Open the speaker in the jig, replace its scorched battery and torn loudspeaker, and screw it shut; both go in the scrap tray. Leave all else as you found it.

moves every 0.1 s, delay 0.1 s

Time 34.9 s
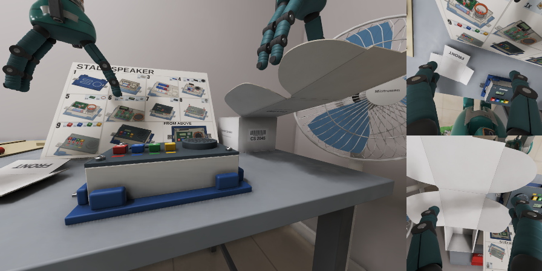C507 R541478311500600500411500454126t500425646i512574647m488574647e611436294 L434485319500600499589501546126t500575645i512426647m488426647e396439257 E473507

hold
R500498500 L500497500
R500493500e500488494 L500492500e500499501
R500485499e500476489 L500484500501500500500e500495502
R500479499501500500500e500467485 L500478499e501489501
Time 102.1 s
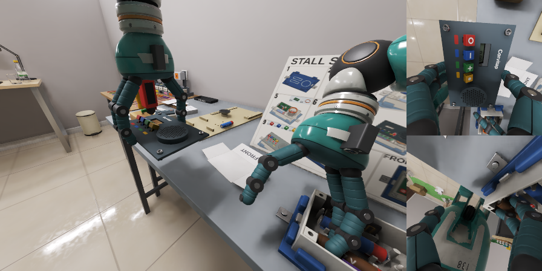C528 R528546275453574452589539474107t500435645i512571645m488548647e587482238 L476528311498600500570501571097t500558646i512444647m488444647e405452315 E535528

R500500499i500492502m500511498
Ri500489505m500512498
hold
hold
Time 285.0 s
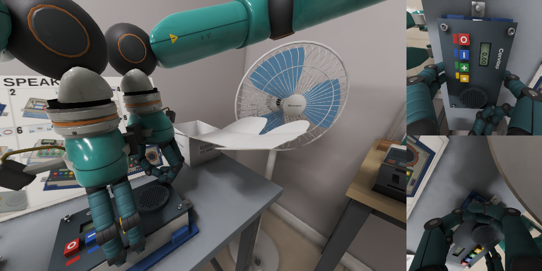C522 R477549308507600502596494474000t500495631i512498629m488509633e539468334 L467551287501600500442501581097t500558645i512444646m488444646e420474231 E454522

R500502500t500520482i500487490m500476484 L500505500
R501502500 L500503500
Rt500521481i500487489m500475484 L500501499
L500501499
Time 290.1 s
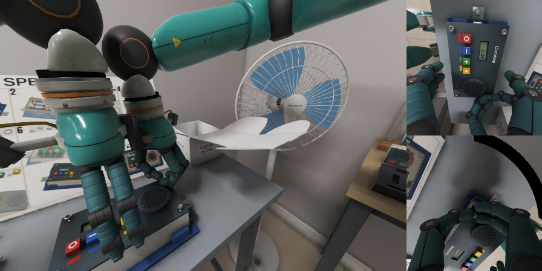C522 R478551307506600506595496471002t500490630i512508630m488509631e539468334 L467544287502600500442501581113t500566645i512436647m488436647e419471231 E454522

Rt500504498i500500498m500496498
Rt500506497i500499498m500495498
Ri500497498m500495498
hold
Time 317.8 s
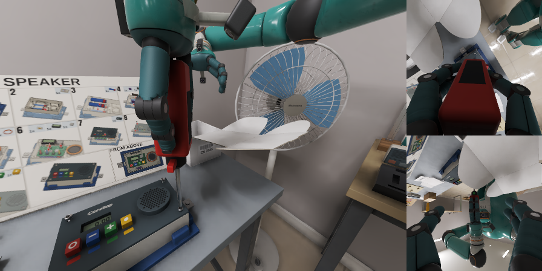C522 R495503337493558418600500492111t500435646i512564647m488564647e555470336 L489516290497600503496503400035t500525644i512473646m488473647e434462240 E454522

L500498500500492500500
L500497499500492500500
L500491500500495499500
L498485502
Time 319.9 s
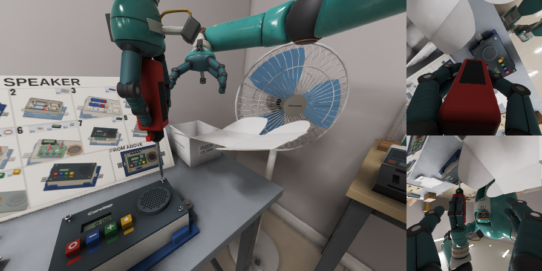C522 R495503337493557418600500492111t500435646i512564647m488564647e555470336 L476514307498600504492504400035t500525644i512473646m488473647e438461242 E454522

L501506500
L500506500
L500507500
L499508500
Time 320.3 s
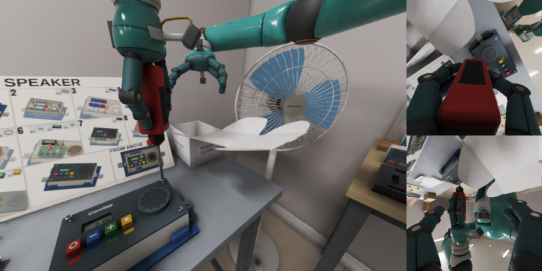C522 R495503337493558418600500492111t500435646i512564647m488564647e555470336 L477515307498600504492504400035t500525644i512473646m488473647e438462243 E454522

hold
L500508501
hold
L500508500
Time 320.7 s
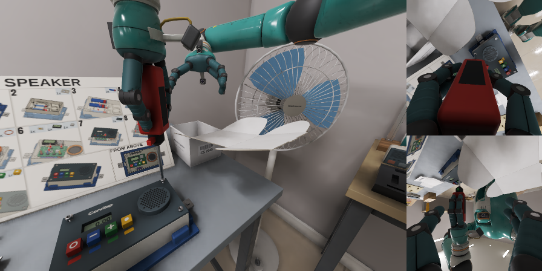C522 R495503337494557418600500492111t500435646i512564647m488564647e555470336 L477515307498600504492504400035t500525644i512473646m488473647e438462243 E454522

hold
hold
hold
L500509500
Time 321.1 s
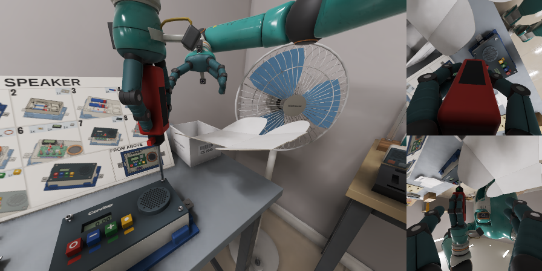C522 R495503337494557418600500492111t500435646i512564647m488564647e555470336 L477516307498600504492504400035t500525644i512473646m488473647e438462243 E454522

hold
hold
hold
hold
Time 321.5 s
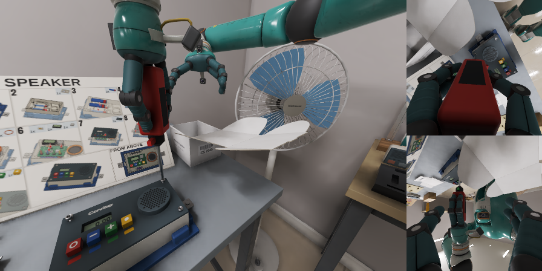C522 R495503337494557418600500492111t500435646i512564647m488564647e555470336 L477516307498600504492504400035t500525644i512473646m488473647e438462243 E454522

hold
hold
L499509500
hold
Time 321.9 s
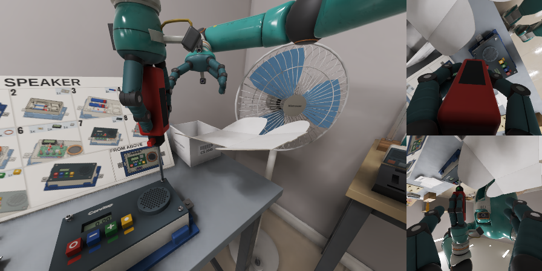C522 R495503337494557418600500492111t500435646i512564647m488564647e555470336 L477516307498600504492504400035t500525644i512473646m488473647e438462243 E454522

hold
hold
hold
hold
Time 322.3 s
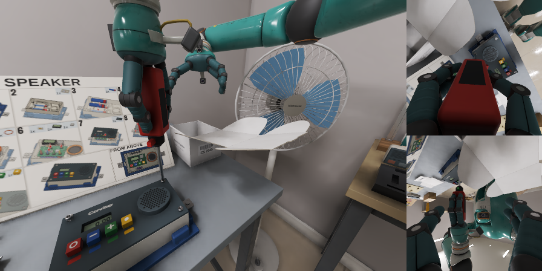C522 R495503337494558418600500492111t500435646i512564647m488564647e555470336 L477516307498600504492504400035t500525644i512473646m488473647e437462243 E454522

L500509500
hold
hold
hold
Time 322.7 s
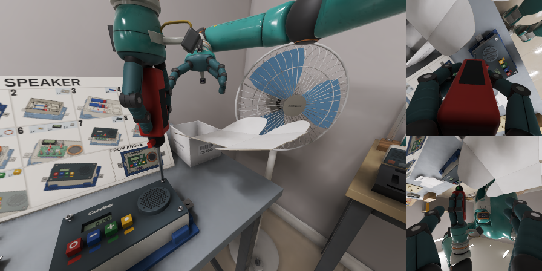C522 R495503337493558418600500492111t500435646i512564647m488564647e555470336 L477516307498600504493504400035t500525644i512473646m488473647e437463243 E454522

hold
hold
hold
hold
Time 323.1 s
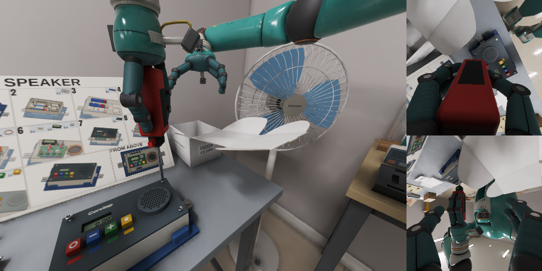C522 R495503337493558418600500492111t500435646i512564647m488564647e555470336 L476516307498600504494504400035t500525644i512473646m488474646e438463243 E454522

hold
hold
hold
hold
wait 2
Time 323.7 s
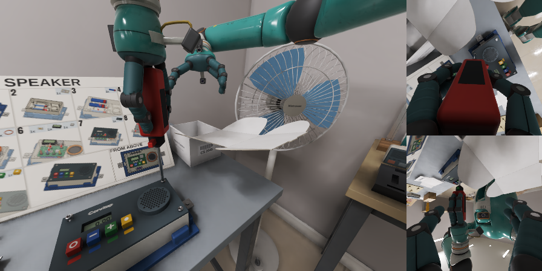C522 R495503337493558418600500492111t500435646i512564647m488564647e555470336 L477516307498600504494504400035t500525644i512473646m488474646e438463243 E454522

L499504501
L499501501
L499500500500501500500
L500500500500499500500
L500499500500496500500
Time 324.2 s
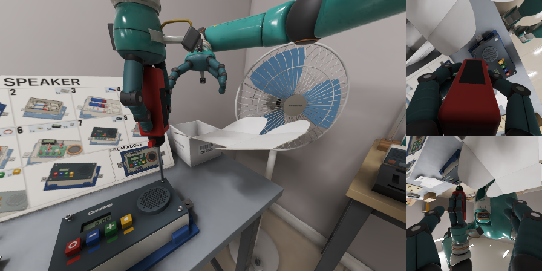C522 R495503337493557418600500492111t500435646i512564647m488564647e555470336 L477516307498600503494503400035t500525644i512473646m488473647e438462243 E454522

L500499500500493500500
L500499500500491500500
L500497500500492500500
L500490500500495500500
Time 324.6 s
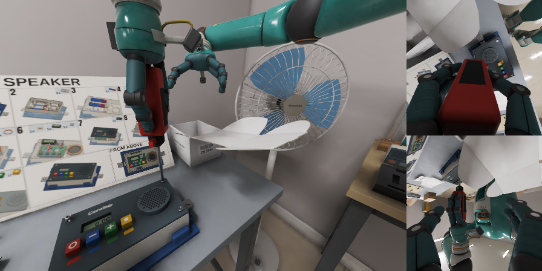C522 R495503337493558419600500492111t500435646i512564647m488564647e555470336 L477516307497600503504503400035t500525644i512473646m488473647e438462243 E454522

L497483498
L484483489500502500500
L469489478500505499500
L457496470500507499500
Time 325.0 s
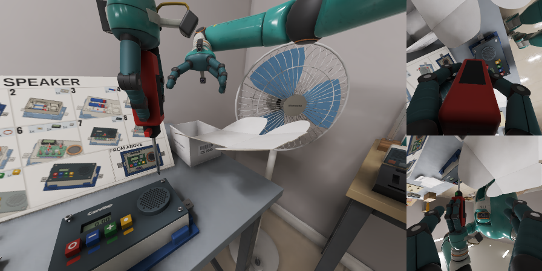C522 R495503337493558418600500492111t500435646i512564647m488564647e555470336 L474510305497600503507504400035t500525644i512473646m488473647e435459241 E454522

L453499467500507500500
L455500468500507500500
L461500472499506500500
L471501479499505500500
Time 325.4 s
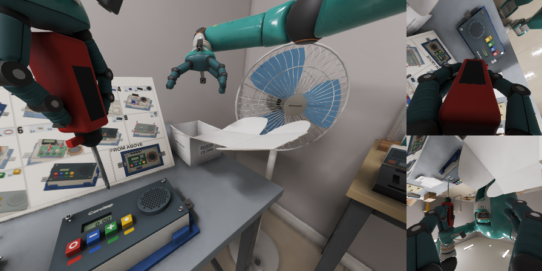C522 R495503337493557418600500492111t500435646i512564647m488564647e555470336 L455509292498600504497504400035t500525644i512473646m488473647e417460227 E454522

L480500486
L490500493500501500500
hold
hold
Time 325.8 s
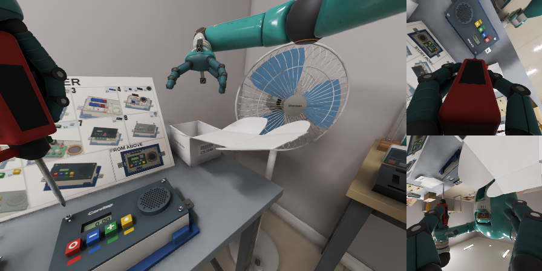C522 R495503337493558418600500492111t500435646i512564647m488564647e555470336 L446510285498600504493504400035t500525644i512473646m488473647e409461219 E454522

L501499501499500500500
hold
hold
L500504499
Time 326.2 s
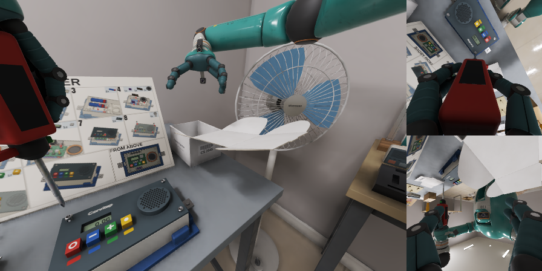C522 R495503337493557418600500492111t500435646i512564647m488564647e555470336 L446510285498600503492503400035t500525644i512473646m488473647e410461220 E454522

L500508499
L500510499
L501509499
L501507499
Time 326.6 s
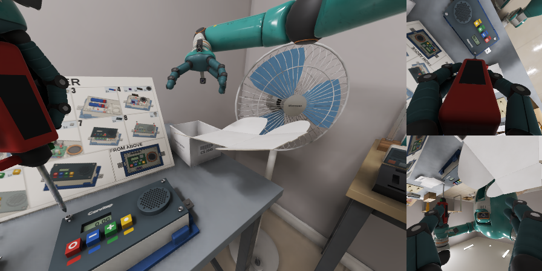C522 R495503337494557418600500492111t500435646i512564647m488564647e555470336 L446512285498600503492503400035t500525644i512473646m488473647e409462220 E454522

L500506500
L500506500
L500506500
L500508500
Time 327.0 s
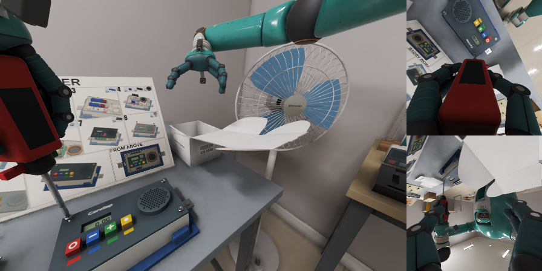C522 R495503337493558418600500492111t500435646i512564647m488564647e555470336 L446515285498600504492504400035t500525644i512473646m488473647e409464219 E454522

L500509500
hold
hold
L500509499
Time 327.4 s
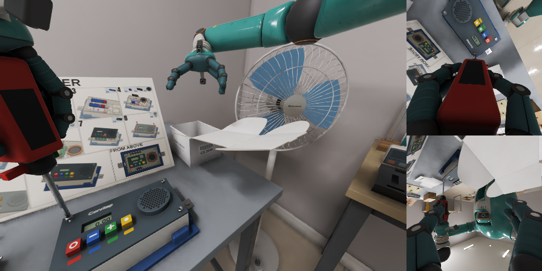C522 R495503337494557418600500492111t500435646i512564647m488564647e555470336 L446515285498600504492504400035t500525644i512473646m488473647e409464220 E454522

hold
hold
L500509499
hold
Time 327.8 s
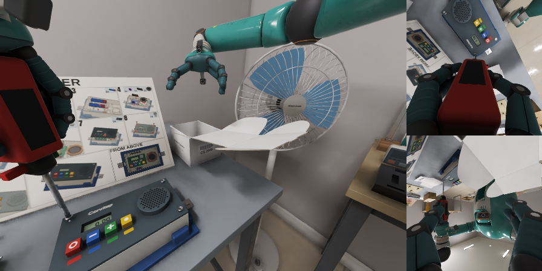C522 R495503337494557418600500492111t500435646i512564647m488564647e555470336 L446515285498600504493504400035t500525644i512473646m488473647e409464220 E454522

hold
L500509500
hold
L500509499
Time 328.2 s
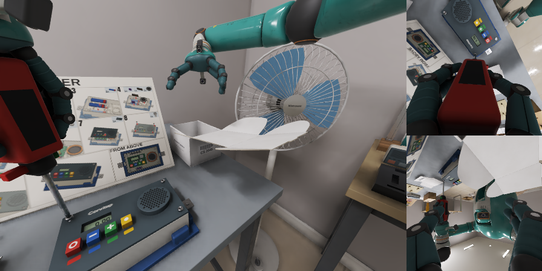C522 R495503337494557418600500492111t500435646i512564647m488564647e555470336 L446516285498600504493504400035t500525644i512473646m488473647e409464220 E454522

L500509499
hold
hold
L500510499
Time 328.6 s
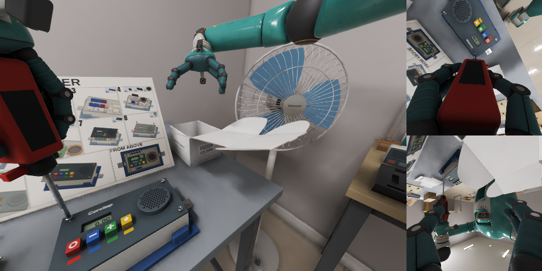C522 R495503337494557418600500492111t500435646i512564647m488564647e555470336 L446516285498600504493504400035t500525644i512473646m488473647e409464220 E454522

hold
hold
hold
hold
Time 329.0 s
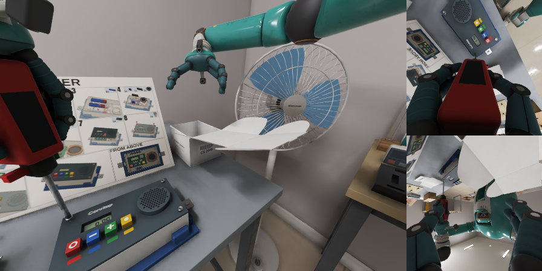C522 R495503337493558418600500492111t500435646i512564647m488564647e555470336 L446516285498600504492504400035t500525644i512473646m488473647e409464220 E454522

L500509500
hold
hold
hold
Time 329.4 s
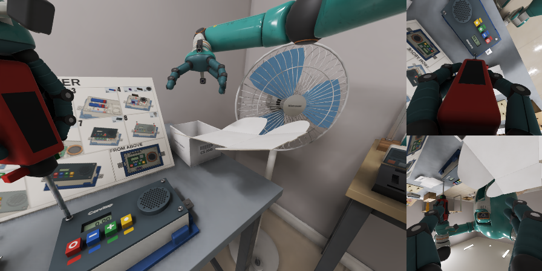C522 R495503337493557418600500492111t500435646i512564647m488564647e555470336 L446516285498600504493504400035t500525644i512473646m488473647e409464220 E454522

L500509499
hold
L499509500
L499509500
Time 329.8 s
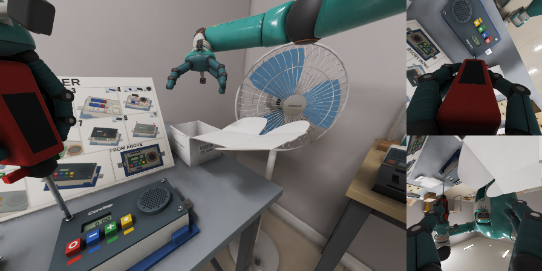C522 R495503337493558418600500492111t500435646i512564647m488564647e555470336 L446516285498600504493504400035t500525644i512473646m488473647e409464220 E454522

hold
hold
hold
hold
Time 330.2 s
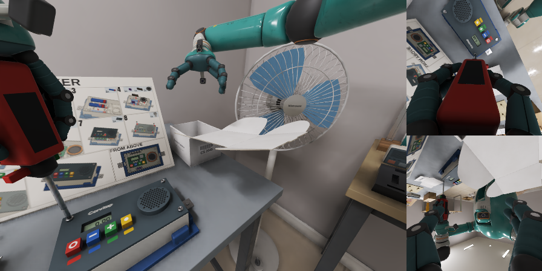C522 R495503337493558418600500492111t500435646i512564647m488564647e555470336 L446516285498600504494504400035t500525644i512473646m488474646e409464220 E454522

hold
hold
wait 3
L500505499
L500501499
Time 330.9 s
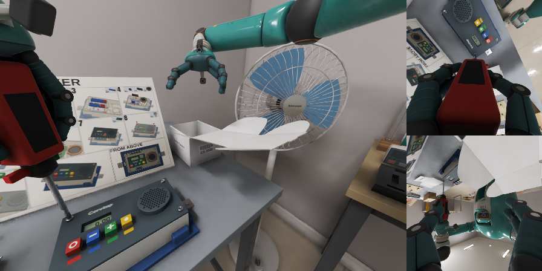C522 R495503337493558418600500492111t500435646i512564647m488564647e555470336 L446516285498600504494504400035t500525644i512473646m488473646e409464220 E454522

L500500499500501501500
L500500499500499501500
L500500499500496500500
L500499500500493500500
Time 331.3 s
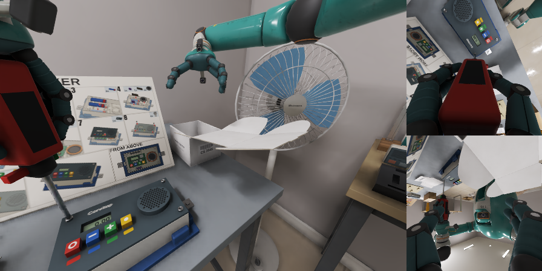C522 R495503337493558418600500492111t500435646i512564647m488564647e555470336 L446516285497600503497503400035t500525644i512473646m488473647e409464220 E454522

L500499500500491500500
L500497500500491500500
L500489500
L499479499500497500500
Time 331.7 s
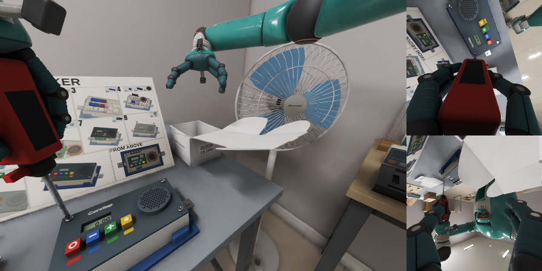C522 R495503337493558418600500492111t500435646i512564647m488564647e555470336 L446515285497600503509504400035t500525644i512473646m488473647e409463220 E454522

L494474493500492500500
L486475486499483499500
L477485479499473499500
L471494473500465500500
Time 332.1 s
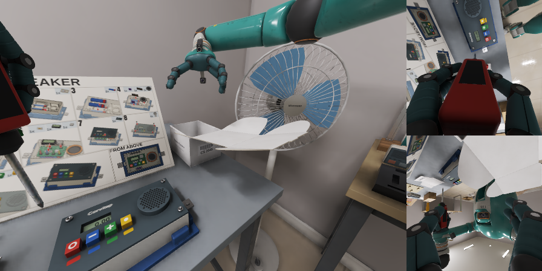C522 R495503337493558418600500492111t500435646i512564647m488564647e555470336 L442505281497600502526503404035t500525644i512473646m488473647e408458217 E454522

L468500470500462500500
L467499470500461500500
L468500470500461499500
L468500470499460499500
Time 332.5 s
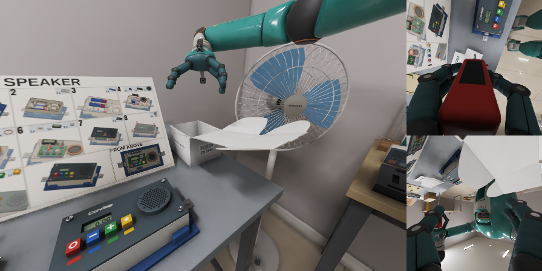C522 R495503337493557418600500492111t500435646i512564647m488564647e555470336 L429504268495600501574504433035t500525644i512473646m488473647e400457203 E454522

L468500470499460500500
L468500470500461500500
L468500470500461500500
L467499470500460500500e495495464
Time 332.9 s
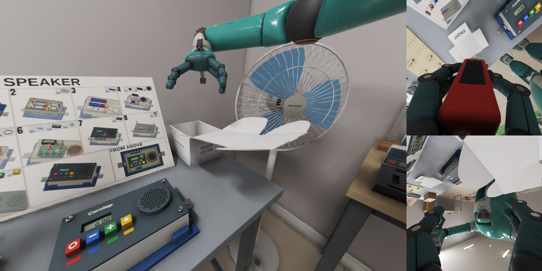C522 R495503337493557418600500492111t500435646i512564647m488564647e555470336 L415505255496600498599503485035t500525644i512473646m488473647e395456188 E454522

L467499470499461500500e497494465
L468499470500461500500e498495466
Re500497501 L468500470500461499500e499497467
L468500470500461499500e501497468
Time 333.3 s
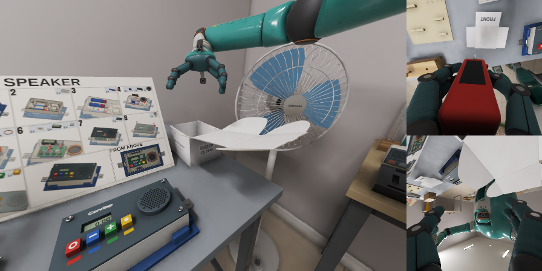C522 R495503337494557418600500492111t500435646i512564647m488564647e555470336 L401505242498600496591503542035t500525644i512473646m488473647e393454172 E454522

L467498470500461500500
L467499470499461500500
L467500470499460500500
L468500470500461500500
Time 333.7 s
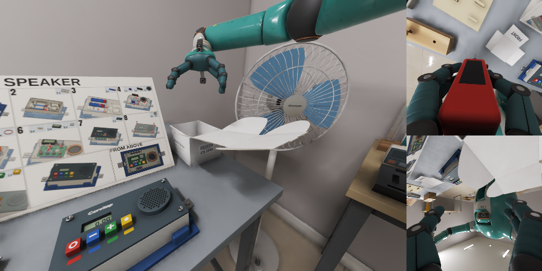C522 R495503337493557418600500492111t500435646i512564647m488564647e555469336 L387505229501600496552503585035t500525644i512473646m488473647e394454159 E454522

L468499470500461500500
L468499470500461500500
L467499470500461501500
L468499470500462500500
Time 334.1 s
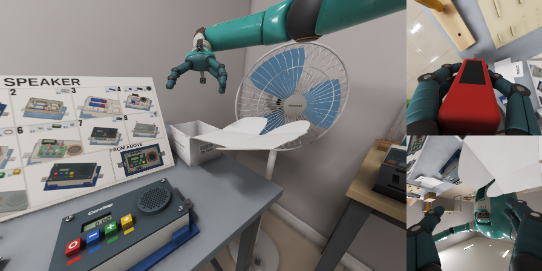C522 R495503337493557418600500492111t500435646i512564647m488564647e555469336 L373505216503600497496503600035t500525644i512473646m488473647e396453149 E454522

L470500472500464500500
L475501476500468500500
L483505484499479500500
L491509492499490500500
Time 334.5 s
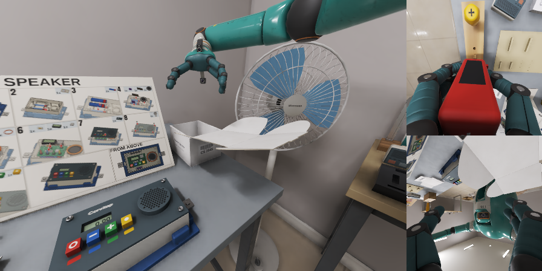C522 R495503337493557418600500492111t500435646i512564647m488564647e555469336 L361505205504600499448503586035t500525644i512473646m488473647e398453143 E454522

L497507498
L499501499500499501500
hold
hold
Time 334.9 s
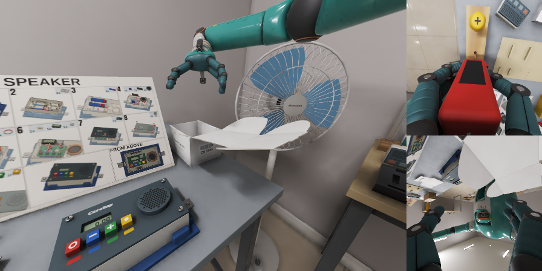C522 R495503337494557418600500492111t500435646i512564647m488564647e555469336 L360508203504600498444503583035t500525644i512473646m488473647e398454142 E454522

hold
hold
L501500501
hold
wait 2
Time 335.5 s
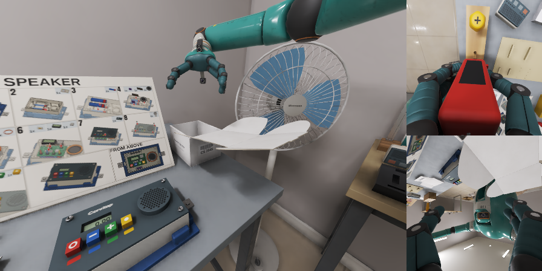C522 R495503337494557418600500492111t500435646i512564647m488564647e555469336 L360508203504600499444503583035t500525644i512473646m488473647e398454142 E454522

L500508500e501498499
L500517500
L500526500
L500530500
